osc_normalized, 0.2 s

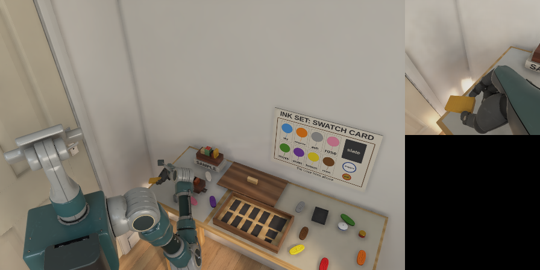R 517 -275 88, 30 61 -73, 89 -45 0, 15, tips 15 25 124, 15 66 126, 7 44 65, -10 41 58, -22 41 52. Base. Camera -611 -182 1177, 76 -21 -61, -31 -95 -6

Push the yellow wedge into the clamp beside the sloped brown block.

[-0.025, -0.103, 0.140, -0.180, 0.125, -0.053, 0.99, 0.000, 0.000, 0.000, 0.000, 0.000, 0.000, 0.000, 0.000, 0.000, 0.000, 0.000, 0.000, 0.000, 0.000, 0.000, 0.000, 0.000, 0.000]
